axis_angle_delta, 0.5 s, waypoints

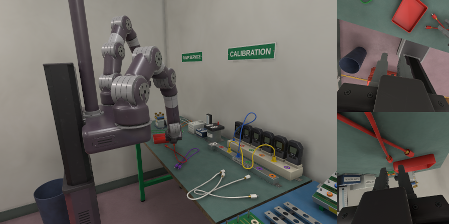R 389 189 55, 28 70 -66, -92 39 1, 23. L 295 397 303, 0 0 -100, 10 -99 0, 23. Base. Camera -95 -831 533, 40 88 -25, 90 -42 -5

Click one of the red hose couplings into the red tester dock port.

right position: 1.4 1.8 -2.1; rotation: 0.62 -0.77 0.17 0.3
left position: 0.0 0.0 0.0
